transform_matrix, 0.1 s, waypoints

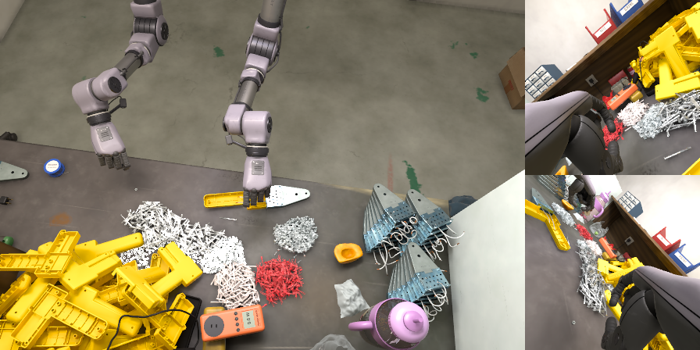R 600 -147 115, 37 2 -93, 66 70 28, 7, tips 16 31 108, 22 62 110, 5 44 74, -11 40 66, -27 37 60. L 621 259 120, 37 7 -93, -91 -19 -38, 4, tips 16 -33 109, 22 -60 110, 5 -44 75, -11 -40 66, -27 -38 59. Base. Camera 1000 349 1132, -42 -7 -91, -22 98 3
right matrix: -0.657 0.658 0.368 0.600 0.714 0.700 0.024 -0.147 -0.242 0.278 -0.930 0.115; gripper: 0.007; thumb: 0.016 0.031 0.108; index: 0.022 0.062 0.110; middle: 0.005 0.044 0.074; ring: -0.011 0.040 0.066; little: -0.027 0.037 0.060
left matrix: 0.202 -0.906 0.372 0.621 -0.979 -0.189 0.072 0.259 0.005 -0.379 -0.925 0.120; gripper: 0.004; thumb: 0.016 -0.033 0.109; index: 0.022 -0.060 0.110; middle: 0.005 -0.044 0.075; ring: -0.011 -0.040 0.066; little: -0.027 -0.038 0.059
base: 0.000 0.000 0.000

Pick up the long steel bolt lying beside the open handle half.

right matrix: -0.658 0.658 0.366 0.601 0.714 0.700 0.026 -0.147 -0.239 0.278 -0.930 0.097; index: 0.022 0.063 0.110; middle: 0.005 0.044 0.075
left matrix: 0.217 -0.902 0.373 0.621 -0.976 -0.205 0.072 0.259 0.011 -0.379 -0.925 0.102; thumb: 0.015 -0.033 0.109
